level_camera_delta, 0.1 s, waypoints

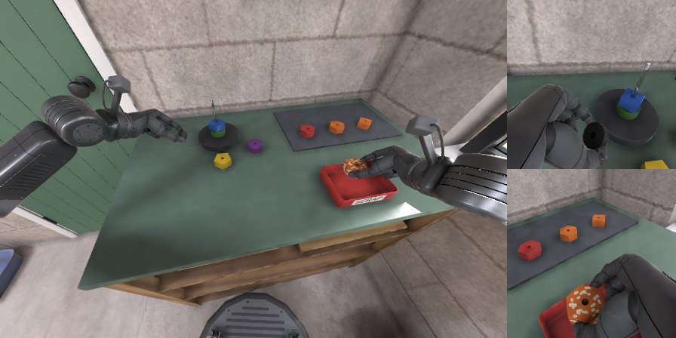R 272 328 298, -45 79 42, 68 0 73, 29, tips 15 16 124, 15 75 125, 6 45 63, -10 42 56, -22 42 51. L -220 306 413, 64 74 20, 30 0 -95, 18, tips 16 -24 124, 15 -68 125, 6 -45 63, -10 -43 56, -22 -42 51. Base. Head 2 39. Camera 403, 0 75 67, 100 1 0

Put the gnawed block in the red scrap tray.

R501517499500500500486t501518497i502483497r500500500l501499501 L500500500500500501485t500489498i502511498m500501500r500500500l501500501 B500500500 E502498
